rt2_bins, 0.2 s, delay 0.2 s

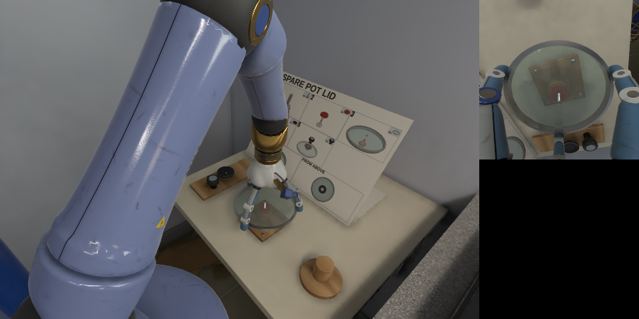R 413 262 880, 0 -1 -100, -87 50 0, 142, tips 0 -87 143, 75 43 143, -73 42 144. Base. Camera 167 -171 1398, 30 74 -60, 92 -38 0

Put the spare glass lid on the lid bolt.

0 128 128 124 128 128 128 2 128 128 128 128 128 128 128 128 128 128 128 128
